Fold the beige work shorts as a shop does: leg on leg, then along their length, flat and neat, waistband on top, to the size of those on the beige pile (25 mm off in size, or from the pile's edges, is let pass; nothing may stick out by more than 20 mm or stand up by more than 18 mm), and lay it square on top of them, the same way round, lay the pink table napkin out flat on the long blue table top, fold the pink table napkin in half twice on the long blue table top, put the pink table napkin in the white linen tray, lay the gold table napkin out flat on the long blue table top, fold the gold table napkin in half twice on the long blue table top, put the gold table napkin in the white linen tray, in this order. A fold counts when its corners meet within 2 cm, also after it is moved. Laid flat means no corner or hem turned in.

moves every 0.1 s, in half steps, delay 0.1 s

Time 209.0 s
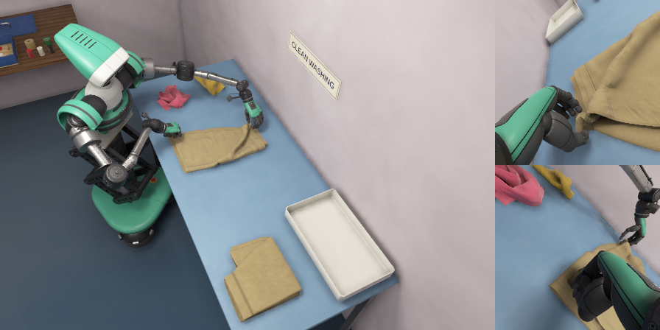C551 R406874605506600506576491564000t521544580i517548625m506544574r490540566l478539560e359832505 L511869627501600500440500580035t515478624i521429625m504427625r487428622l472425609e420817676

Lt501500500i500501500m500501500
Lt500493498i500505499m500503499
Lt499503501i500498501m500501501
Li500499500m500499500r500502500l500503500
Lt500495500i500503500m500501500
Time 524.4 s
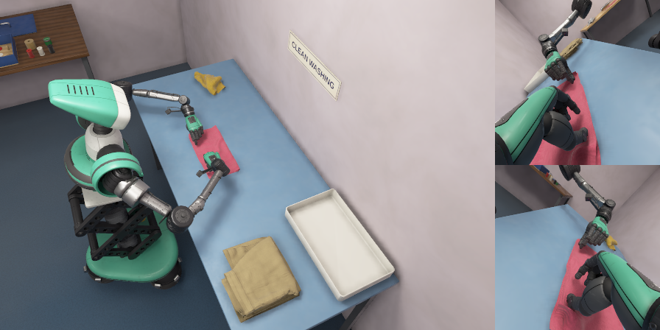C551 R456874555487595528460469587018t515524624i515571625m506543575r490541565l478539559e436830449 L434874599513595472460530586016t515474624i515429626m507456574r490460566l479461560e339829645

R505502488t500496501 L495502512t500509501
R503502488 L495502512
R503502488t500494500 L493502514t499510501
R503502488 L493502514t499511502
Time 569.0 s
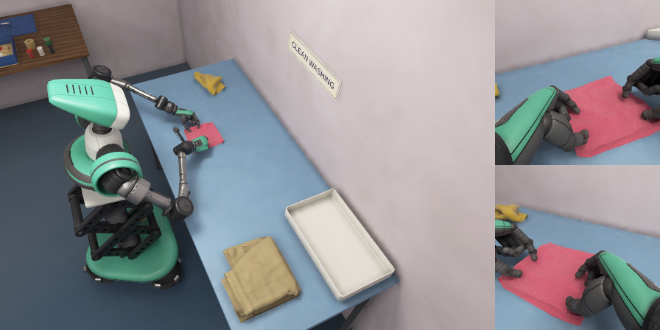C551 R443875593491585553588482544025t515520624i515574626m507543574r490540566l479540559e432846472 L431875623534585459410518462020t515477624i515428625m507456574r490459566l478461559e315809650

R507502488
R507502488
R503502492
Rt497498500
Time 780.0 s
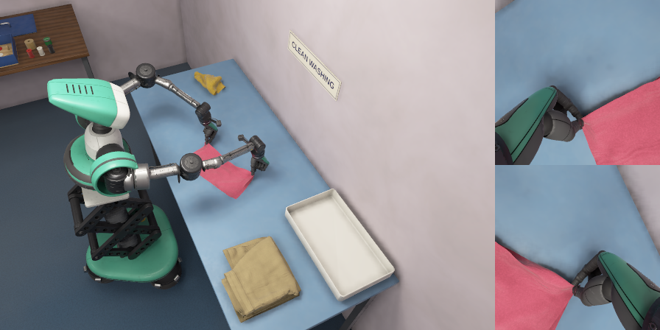C551 R513871543469588464557548567000t510543623i517552625m507545563r490543556l478542550e444809501 L452871594469588463443452433000t514456622i517446625m506455563r490457556l478458551e379793632

R513500513519502485500t507515494i503485493 L513500515519500485500
R515500517523502480500t506514495i502486494 L515500519525500480500
R515502519527500478500 L515500521527500478500
R515502517529500478500t506517493i503483493 L515500517529500476500e505482492
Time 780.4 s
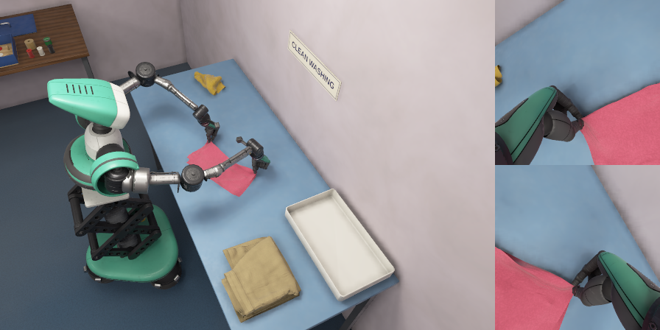C551 R516872547480595477562530572000t510542623i517552625m507545563r490543556l478542550e446813489 L455872598480595477439470427000t514456622i517447624m506455563r490457556l478458551e379791632

R513502513529500478500t507519492i504482492 L513502513529498476500t505472485e507482490
R509500509529500478500t506514495i502487495m500500502r500499502l501499502 L511500509529500476500t504479490i504523489m500500502r500501502l501501502e509484487
R509500509527500476500t505503499i500498499m500500505r500499503l501499503 L509500509529500478500t502495498i501507497m500501507r500501503
R513498517527500476500t505491501i499510501m500499509r500498508l501498507 L513496517529500478500t501512502i499491501r500502508l501503506
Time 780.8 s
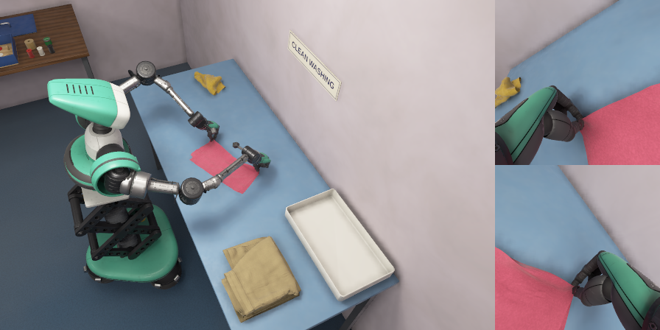C551 R519872550496600496564505576000t510542623i517551625m507545564r490543557l478542551e446819477 L459872602497600497436496424000t514457623i517447624m506456564r490458557l478458552e380787630

R518496525527500480500t505496501i499506501m500499505r500498507l500498504 L518494525525500478500t501507501i499494501m500501509r500501505l501502507
R515480519519500487500t505491501i498511501m499501504l500499502 L515480519517500485500t501513501i498489501
R507460508t501489500i499511500m499500502r500499503l500500502 L507464508t500513500i498488500r500500502l500500503
R498444498t500489500i499511500l500500502 L498448496t500510500i499491500r500500502e488468503
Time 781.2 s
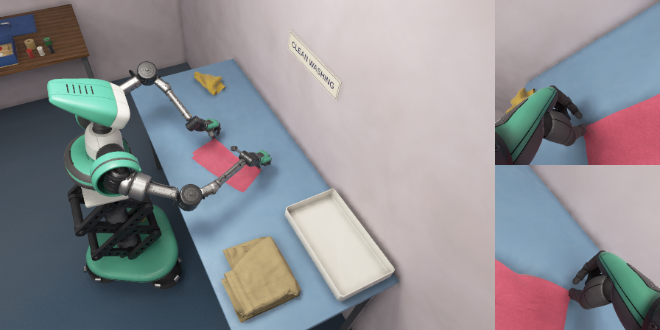C551 R523871555508599511564486576001t515535625i516559626m507544571r490540564l478540556e445823471 L462870606509599511436514424002t515466624i516440625m506457573r490459563l479461558e382786628

R493442492 L493442492498502500500r500500502
R491456489496502502500i500503500m500499501l500500501 L491452489496510502500r500500502
R491474487494502504500l500500501 L489468489494520504500
R489486487494500504500m500500501 L487480487494528504500
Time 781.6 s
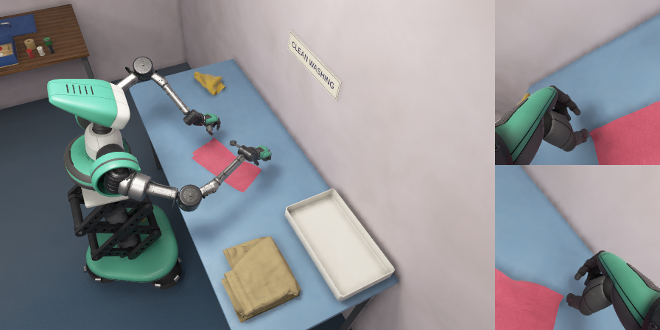C551 R522859553508599510565487575017t515525624i515569625m506544573r490540566l478540558e445819468 L461859604509599510433514427017t515476624i515431625m506457574r490459565l479461559e379781629

R489492483496500504500m500500501 L485486483494534504500
R486494475496502504500e498488476 L482488475494536504500
R482494471494502504500 L480488471492536505500
R480494469494502504500 L478488467492534505500e469490518
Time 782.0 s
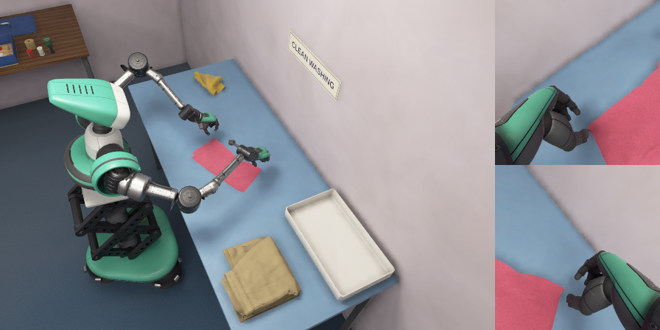C551 R519858550506600507565490575017t515524625i515569625m506544574r490540566l478540559e445817465 L458857601508600505419509443017t515476624i515431625m506457574r490459566l479461559e372779634

R480494469496502504500 L476492467492534505500e473494516
R480496467496502504500 L476494465494536504500e471496518
R482494467494502504500 L476492465494536502500e475496514
R482498469494500506500 L476494465492534505500
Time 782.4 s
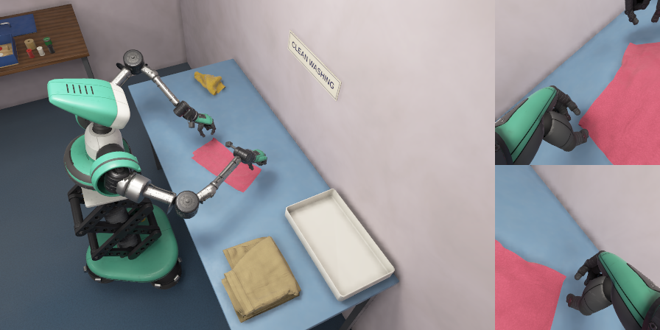C551 R515857542503600504567495574017t515524625i515569625m506544574r490540566l478540559e444816458 L453855592505600498405504468017t515476624i515431625m506457574r490459566l479461559e366777638

R482496471496500506500 L478496469492534505500
R484500473496500504500 L482498471494536502500
R484502475496502502500 L482500471494536502500
R485502479 L482502471494536502500
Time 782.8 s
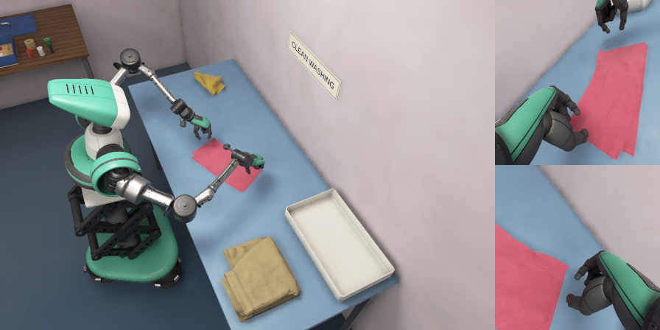C551 R511857536500600500567500574017t515524625i515569625m506544574r490540566l478540559e443815453 L448854586501600492400501493017t515476624i515431625m506457574r490459566l479461559e362778640

R486504477 L482506473496536502500e494500502
R486508477 L484510473496536502500
R489510479 L486512473496536502500
R489510481500502502500 L486516473494534502500
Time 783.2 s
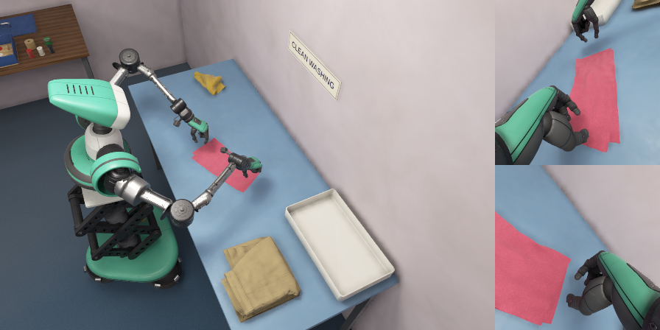C551 R508858531500600500568500574017t515524625i515569625m506544574r490540566l478540559e440816448 L445856580497599489402499519017t515476624i515431625m506457574r490459566l479461559e361778641

R487514481 L484518473494534500500
R487516481 L484522475496536500500
R489516481 L486522475496536502500
R491514483 L488522475496532502500e516522497
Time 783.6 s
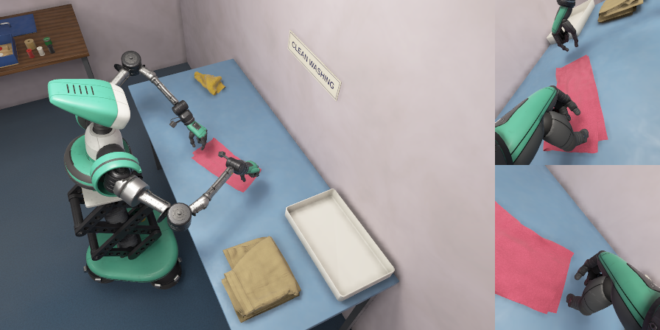C551 R505861527499600500568501573017t515524625i515569625m506544574r490540566l478540559e438816444 L441860574493599488410499544017t515476624i515431625m506457574r490459566l479461559e362782642

R493514486 L491520481496528500500
R493512490 L491516485498522500500
R493508492498502500500 L493512490498516500500
R498502496
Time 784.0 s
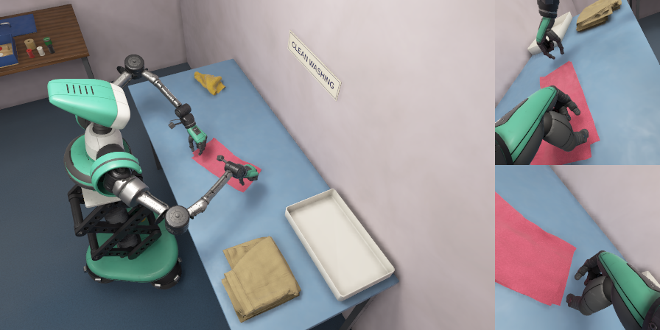C551 R504864525499600500568501573017t515524625i515569625m506544574r490540566l478540559e436816441 L440863570490599487419499559017t515476624i515431625m506457574r490459566l479461559e364787642

R500500498500500500500
R500500500 L500500500
hold
hold
R500504502 L498504500
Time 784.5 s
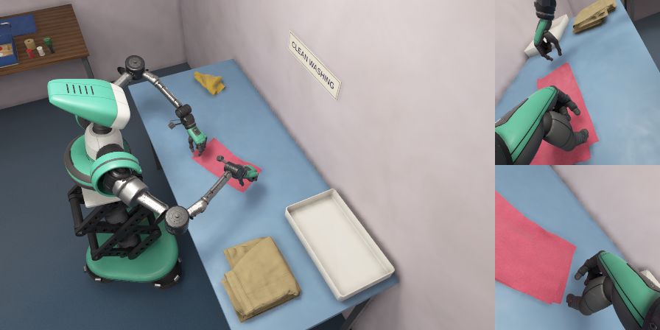C551 R504864524499600500569501573017t515524625i515569625m506544574r490540566l478540559e436816440 L439864569489599487421500561017t515476624i515431625m506457574r490459566l479461559e365788642

R500508502500498500500 L498510500502502500500
R500516502500494500500 L500518498
R500522500500492500500 L500522498502502500500
R500530502500492500500 L500526498502502498500
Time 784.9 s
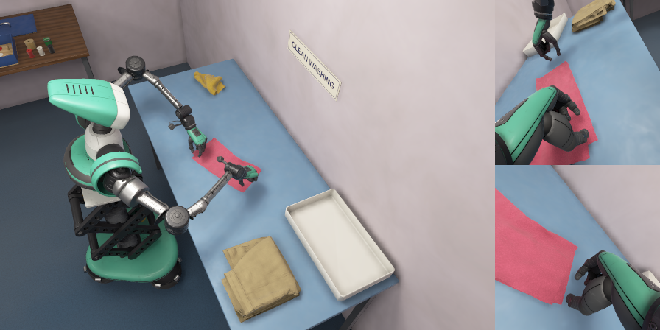C551 R504865524499600500568501573017t515524625i515569625m506544574r490540566l478540559e436817441 L439865569489599487422499562017t515476624i515431625m506457574r490459566l479461559e365789642

R502532502500492500500 L500528498502504498500
R502528502500492498500 L498528498
R500524502500494498500 L498526498502502500500
R500520502500494500500 L498518498502502498500e510500493
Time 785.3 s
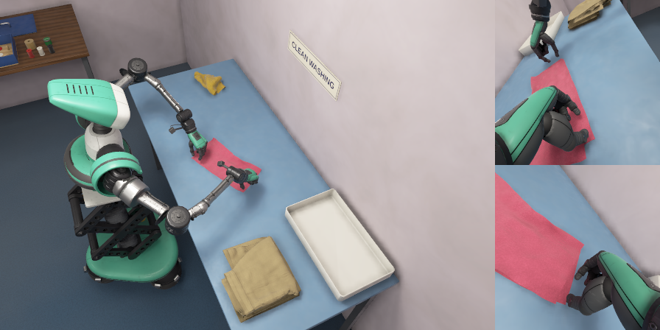C551 R504871525499600499563501577017t515524625i515569625m506544574r490540566l478540559e436819442 L439871569490599489423499564017t515476624i515431625m506457574r490459566l479461559e367792641

R500514500 L500512498
L500506500
hold
hold
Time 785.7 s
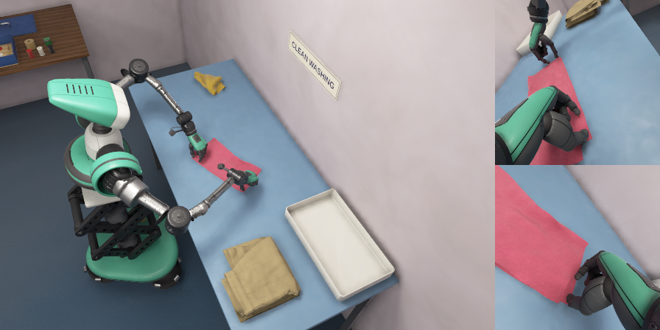C551 R504875525499600499561501580017t515524625i515569625m506544574r490540566l478540559e436820442 L439875569491599490424499564017t515476624i515431625m506457574r490459566l479461559e368792640

hold
R500500500
R500504500 L500502498
R500506500 L500506498
R500508500 L498508500
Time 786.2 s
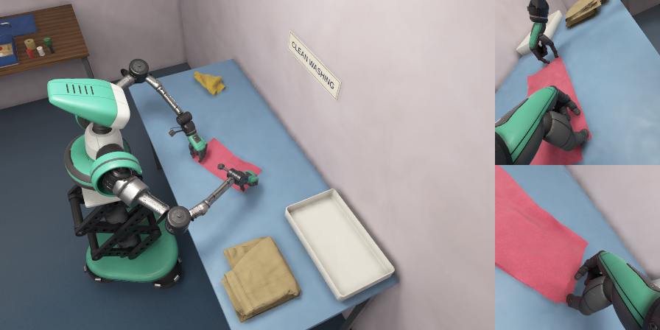C551 R504876525499600499561501580017t515524625i515569625m506544574r490540566l478540559e436820442 L439876569491599490423499564017t515476624i515431625m506457574r490459566l479461559e368792640

R500508500 L498508500
L498510500
hold
R500510500 Li500499500
Ri499501500
hold
Lt500500501
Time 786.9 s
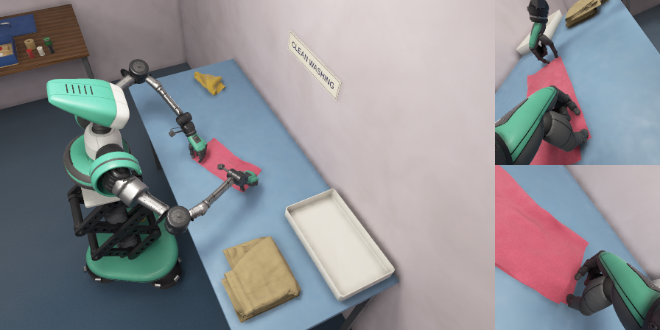C551 R504876525500600499561501579018t515524624i515569625m506544574r490540566l478540559e436821443 L439876569491599490423500564017t515476624i515431625m506457574r490459566l479461559e368793640

Rt500503500i500498500 Lt500498500i500502500
R500508498t501508499i501494499m500500498r500501498l501500499 L500508500t501492499i501508499m500500498r500500498l500500499
Rt501511498i501491498m500500497r500500497l501500497 Lt501486497i502514497m500500497r500500497l500500497
Rm500500497 L500506500t501486497i501513497m500500497l501500497
R500508500i501495499m500500497r500500497 Lm500500497r500500497
R500508500t500502500i500499500m500500497r500500497l500500498 L500504500t500498500i500502500m500500497r500500497l501499498
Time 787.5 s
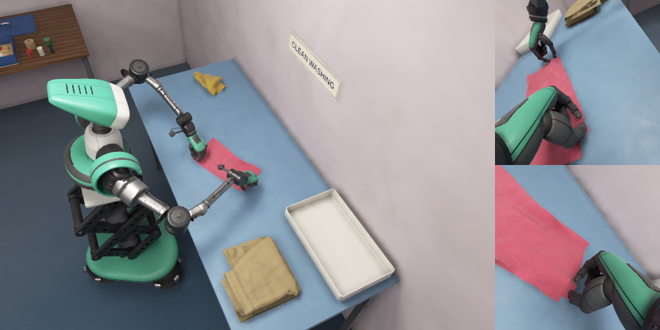C551 R504876525499600499561501579005t515532623i516561624m506544571r490540563l479540557e436821443 L439877569491599490423499564000t516464622i517443623m506457571r490459563l479461557e368793640

Rt500499501i500501501m500500497l500500498 L500504500t500503501i500498501m500500497l500500498
Rt500498501i499502501m500500497r500501498l500501498 L500506500t499504502i499497502m500500497r500500497l500500498
Lt499505502i499496502r500499498l500499498
R500510498i499502501m500500501r499501500l500500501 Li499495502m500499499r500499499l500499499
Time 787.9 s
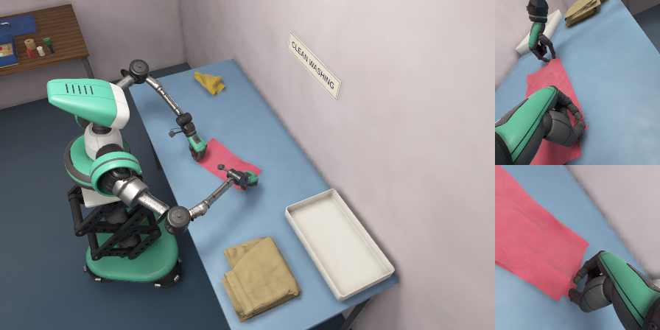C551 R504876525500600499561501579003t515534623i516560624m506544568r490540560l479540554e436821443 L439877569491599490423500564000t516462622i517445623m506457568r490460560l479460555e368793640

Rt500497501r500500501 Lt499505502m500499501r500499501l500500501
Rt500496501i499504501m500499503r500500502l500499502 Lt499507502i499493502m500500502r500500502l501501502
Rt500495501i499505501m500499504r500498503l501499504 Lt500509502i499492502m500502504r500502504l501502503
Rt500494501m500499504r500498503 Li499492502m500502505r500502504l501502503
Rt500494501i499506501m500500502r500499503 Lt499509502i498491502
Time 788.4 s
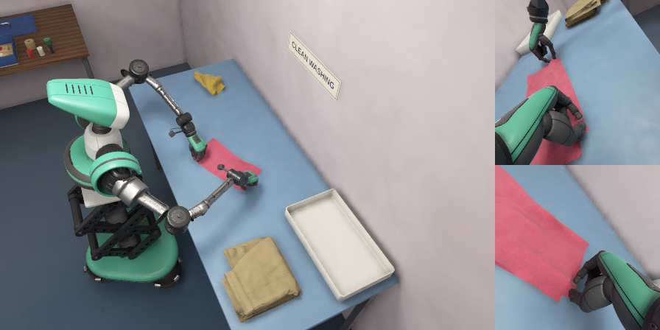C551 R504876525500600500561500580004t515533623i516561624m506543570r490540562l479539556e436821443 L439876568491599489423500564000t516464623i516442624m507457569r490459561l479461556e368793640

Rt500494501i499506501m500501502l500500502 Lt499509502i498491501m500500502r500500502l500500502
Rt500494501r500501501l500500501 Li499491501m500499501
Rt500494502i499506502m500501502r500501501 L500508502t499508501i499492501m500499501r500499501
Rt500499501i500502501 Lt499507501i499495501r500499501l500499501
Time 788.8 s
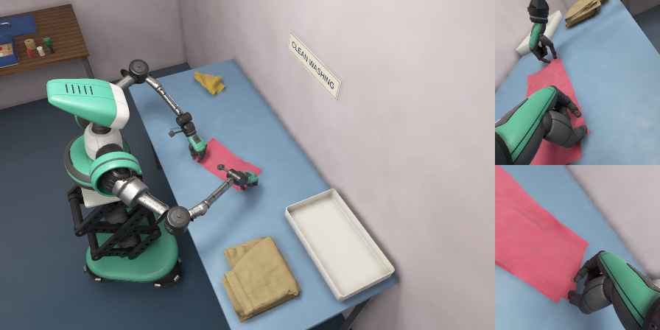C551 R504876525500600500561500580009t515530623i515564625m506543573r490539565l479539560e436821443 L439876568491599489423500564007t516469624i515436625m507458573r490460565l479462558e368793640

Rt501506499i501496499m500500499r500501499l500500499 Lt499502500i499498500m500499501
Rt501512497i502490497m500500497r500500497l500500497 Lt500494499i501504499m500499500l500499500
R500510500t501510498i501491498l501500497 L500508502t500489498i501509498m500500497r500500497l500500498
Rt500505499i500496499m500500497r500500497 Lt501484496i502515496
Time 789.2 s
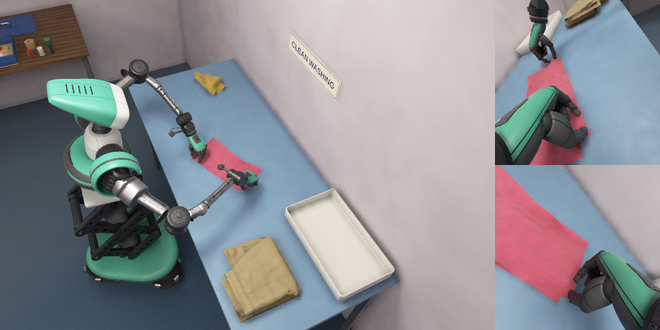C551 R504876525500600500561500579007t515531624i516563625m506543573r490540565l479539559e436821443 L439876568491599489423500564011t515472624i515434625m507457574r490460566l479461559e368793640

R500508500i499501500m500500497r500500497l501501497 Lt501485496i502514496m500500497l501500497
Rt500499501m500500497 L500504500m500500497r499500497
Rt500498501i500503501m500500497r500500497l500500498 Lt500495499i500504499m500500497l501499498
Rt500497501r499501499l500501499 L500506500t500498500i500502500m500500497r500500497l500500498
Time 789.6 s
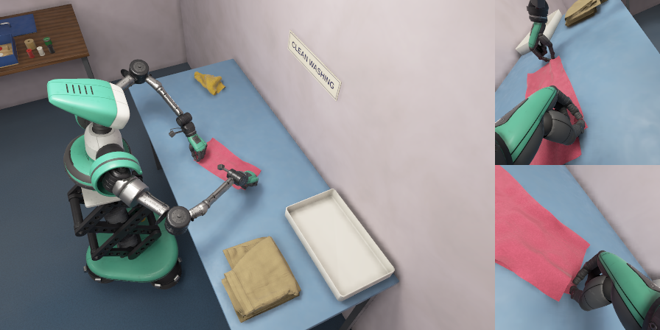C551 R504877525500600499561501580000t516539622i516557623m507543569r491540561l479540555e436821443 L439877569491599490423500564000t516459622i517444623m507457570r490460562l479461556e368793640

R500510498t499496501i499503501m500501499 Lt500500501i500500501m500500497r500499497l500500498
Rt499495502m500500501r500501501l500500501 L500508500t500502501i500499501m500500497l500500498
Ri499504502m500500502r500500502l500499502 L500508500i500498501m500499498l500499499
Rt500499501i500500501 Lt499503501m500499500
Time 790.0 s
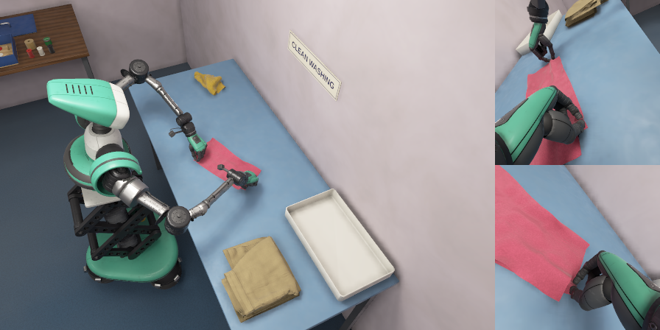C551 R504876525500600500561500580000t516539622i516558623m507544567r490541560l479541554e436821443 L439876569491599489423500564000t516459622i517444624m507456566r490459559l479460554e368793640

R500512498t500501500i500498500m500501500r500501500l500500499 Lt499505501i499496501m499500502r500500502l500500502
Rt500504499i500495499m500501498r500501498 Lt499507502i499496502m499501507r500501504l501502503
Rt500503499i500496499m500500497r500500497l501501498 Lt499507502i499496502l500501505
Rt500506498i501493498m500500497r500501497l501501498 Lt499504501i499496501m500500506r500501506l500501505
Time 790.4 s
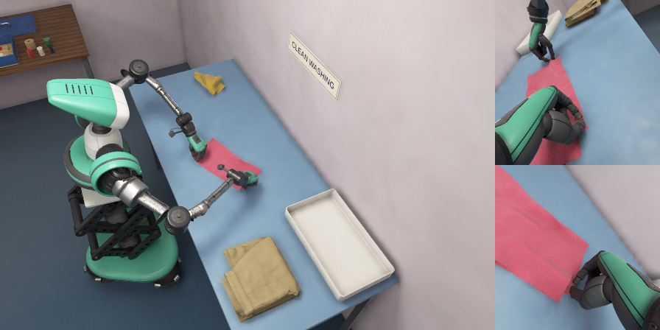C551 R504876525500600500561500580000t516539623i516557624m507544568r490541560l478540554e436821443 L439876568491599489423500564000t516460622i516444624m506456568r490459560l479460555e368793640

R498510496m500500497l500501498 L500508502t500498500i500501500m500500502r500500503l500500502
R498510496t501510497i502489496 Lt501493498i501506498m500500498r500499499l501499498
Ri502489496m500501498r499501498l500501499 Lt501488496i502511496r500500497
R500512498t502516493i503483492 L498506500t502483493i503515493m500500497r500500497
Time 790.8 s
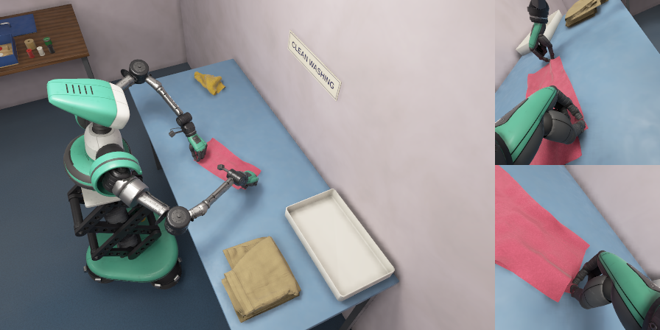C551 R504876525500600500561500579000t516541622i516555624m507544564r490542558l478541552e436821443 L439876569491599489423500564000t516460623i517445624m506457572r490460564l479461558e368793640

L498506500t501484494m500500497r500500497l500500498
Rt502520491i504479490l500500499 Lt502479490i503520490m500500497l500500498
R498510496t502521490i504478489 L500508500t502478490i503522489m500500497r500500497l500499498
Rt503525488i505475487 Lt503473487i504526486m500500497r500499497l501499498
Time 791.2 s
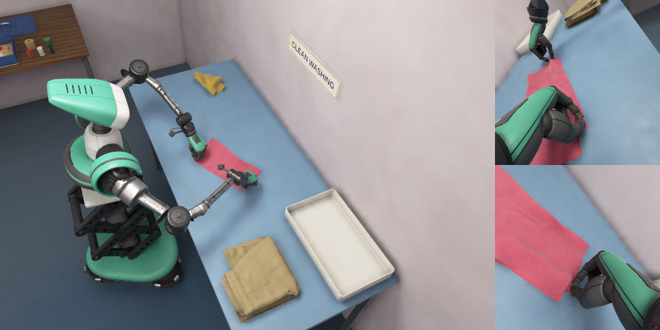C551 R504877526500600500561500579000t515542622i517554623m507545563r490543556l478542551e436821443 L439876569491599490423500564000t517459622i518445624m506457568r490460560l479460555e368793640

Rt504526487i505474486 Lt503472486i505527485m500500497l500499498
Rt504526486i505474485 Li506528485m500500497r500499498l500499498
Rt504527486i505473485 Lt504472485m500499498
R502512498 Lm500499498r499499498l500499498
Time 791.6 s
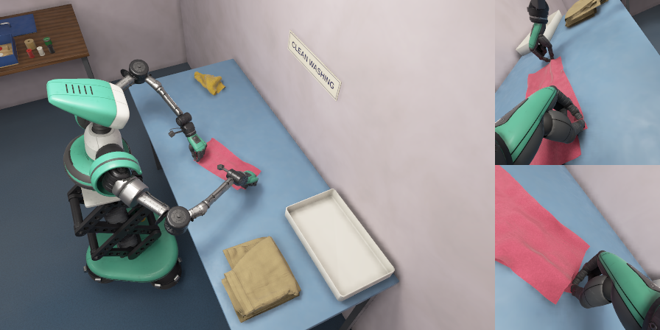C551 R504877525500600500561500580000t515543622i517554623m507545563r490543556l478542551e436821443 L439876568491599489423500564000t516459623i516445624m506456564r490459557l478459552e368793640

Lt504471485
L502506502m500499499r499499499
Li506529484r500499500
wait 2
R500506498 L502502502
R502502498 L502496502
R502492500 L502488502
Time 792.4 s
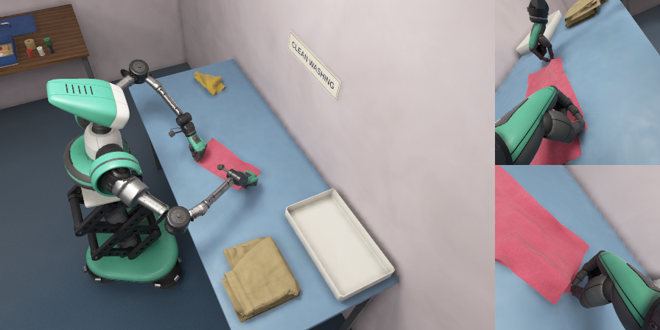C551 R504877525500600500561500580000t515543622i517553623m507545563r490543556l478542551e436821443 L439876568491599489423500564000t516458623i516445624m506455563r490457556l478458551e368793640

R502480500 L502478502
R500470502 L502470502
R500468502 L500466502
R502470502 L500470502
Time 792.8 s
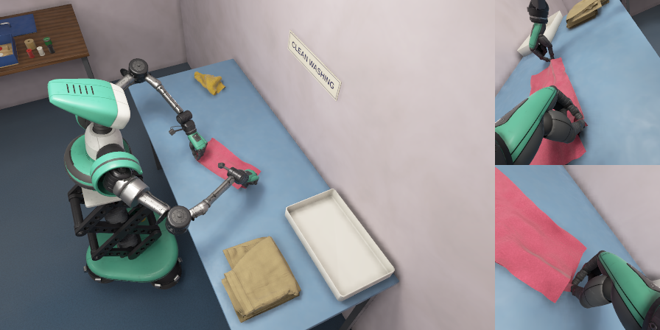C551 R505873526499600499561501579000t515543622i517553623m507545563r490543556l478542551e436820443 L439872569491599490423499564000t516458623i516445624m506455563r490457556l478458551e367792641

R502474502 L502474502
R502480502 L502480502
R502486502 L500486502
R500492502
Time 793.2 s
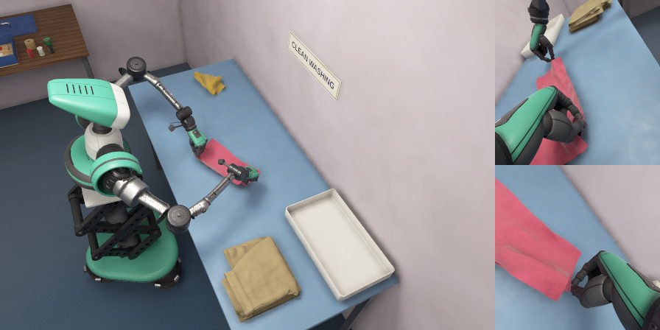C551 R505868526499600499561501579000t515543622i517553623m507545563r490543556l478542551e437818443 L440867569491599490423499564000t516458623i516445624m506455563r490457556l478458551e366790641

L500498500
hold
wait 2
R500498500 L500498500
R502492504 L502492504
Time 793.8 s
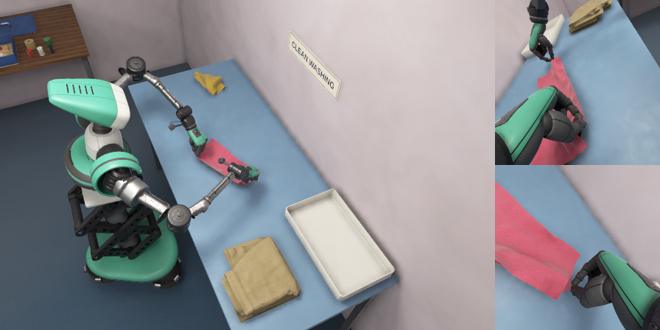C551 R505867526499600499561501580000t515543622i517553623m507545563r490543556l478542551e437818443 L440866570491599490423499564000t516458623i516445624m506455563r490457556l478458551e365790642

R507484508502500498500 L507484508500498498500
R513472515 L511472515502498496500e490482503
R515462521504502498500 L515462521502496494500
R520452525504502496500i505473485 L522454527501496492500
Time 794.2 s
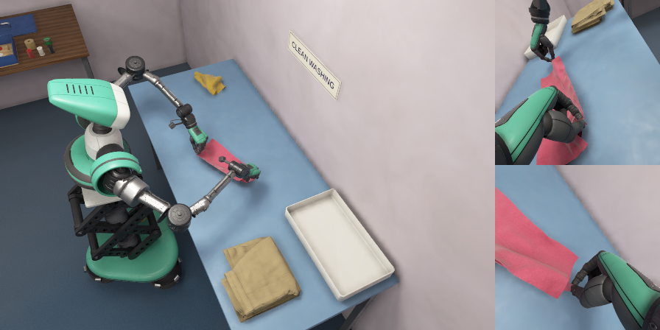C551 R507864528500600500561500580000t515543622i517553623m507545563r490543556l478542551e438818445 L441863571492599490423500564000t516458623i516445624m506455563r490457556l478458551e364788642

R520450527504502496500 L526452530499496492500
R522446529506502496500 L528448534499496492500
R520448527506504496500 L528448536500496494500
R520448525504504496500 L528450534501496492500
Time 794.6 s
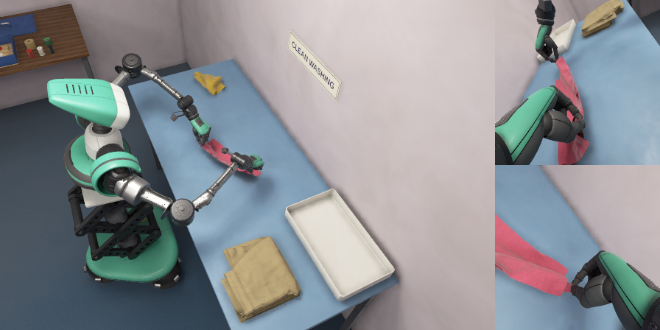C551 R511855533502600503562496579000t515543622i517553624m507545563r490543556l478542551e441816450 L446854576497599490421504562000t516458623i516445624m506455563r490457556l478458551e361786643

R520448523504506496500 L528450534501496492500e488486503
R519448521506508496500 L528450534499496490500e488488503
R517450521506508494500 L528450536499496490500
R517452519506508494500 L528452536499496490500
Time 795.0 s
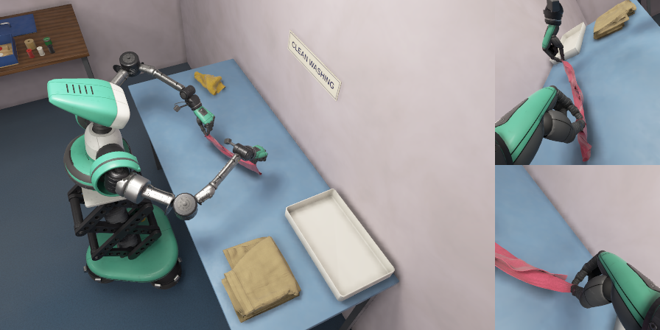C551 R516842539506600507565491576000t515542622i517553623m507545563r490543556l478542551e444813455 L453842585505599490420510559000t516458623i516445624m506455563r490457556l478458551e359784644

R515452521506508496500 L530452536499496490500
R515454519506510496500 L533454538499496490500
R515452519504510494500e509478517 L531454538499496490500
R515454519504508494500e509476519 L531454538499496490500e502494498
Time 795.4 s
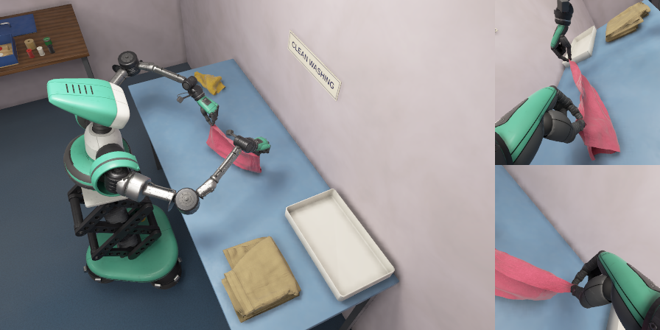C551 R519832543510599510569486571000t515542622i517553623m507545563r490543556l478542551e445810459 L460832592512599490419516557000t515458623i516444624m506455563r490457556l478458551e358784644

R515454519506508496500 L531454538499496490500e506490496
R511454519506508496500 L531454538499496490500
R511456519504508496500 L529456540499496490500
R510458523504508494500 L527458542499496492500
